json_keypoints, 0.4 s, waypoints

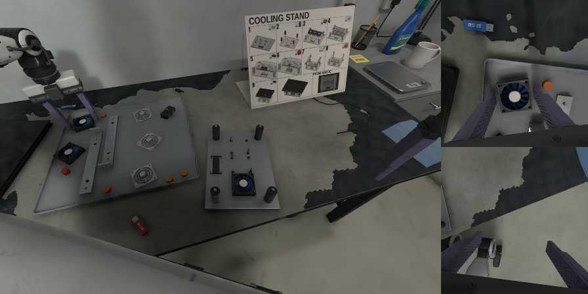R 392 -295 168, 0 0 -100, 0 -100 0, 128. L 478 602 18, 0 0 -100, 70 -71 0, 74. Base. Head 15 52. Camera 143 19 469, 60 16 -78, 25 -97 0
{"right": {"points": [392.1, -294.8, 287.6, 392.1, -220.8, 167.6, 392.1, -368.8, 167.6]}, "left": {"points": [478.0, 602.5, 138.2, 510.5, 569.1, 18.1, 444.7, 635.8, 18.4]}, "base": [0.0, 0.0, 0.000], "head": [0.253, 0.901]}

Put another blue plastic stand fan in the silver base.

{"right": {"points": [392.0, -295.0, 287.6, 392.0, -220.9, 167.6, 392.0, -368.9, 167.6]}, "left": {"points": [478.1, 602.2, 138.7, 496.7, 583.1, 18.7, 459.0, 621.4, 18.7]}, "base": [-0.2, 0.0, 0.000], "head": [0.252, 0.900]}
